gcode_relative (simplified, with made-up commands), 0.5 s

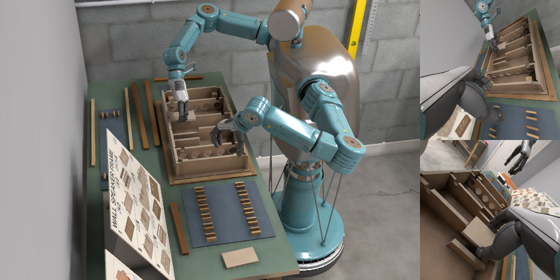R 529 -14 79, 7 3 -100, -3 100 2, 49, tips 16 15 124, 22 79 125, 5 79 125. L 419 330 173, 0 0 -100, -64 77 0, 66, tips 15 -7 125, 21 -87 126, 4 -87 125. Base. Camera 719 1594 1197, -15 -78 -61, -98 18 1

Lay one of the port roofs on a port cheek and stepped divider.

T1 G91 G1 X-0.2 Y-14.5 Z-3.4 A0.0 B0.0 C0.0 S34.9
T2 G91 G1 X0.0 Y0.0 Z0.0 A0.0 B0.0 C0.0 S65.8
